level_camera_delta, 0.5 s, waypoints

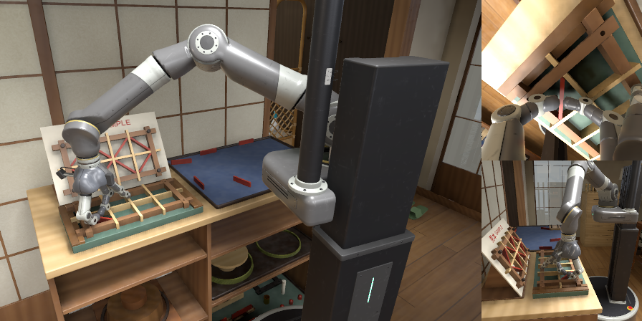R -408 586 874, 1 100 2, 18 -2 98, 5, tips 0 -16 159, 30 122 159, 0 12 160, -30 122 160. Base. Camera 1432, 1 41 91, 100 -3 0

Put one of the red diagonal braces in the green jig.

R500501500500500499508t500496499i500502498m500504500r500504496 B500500500
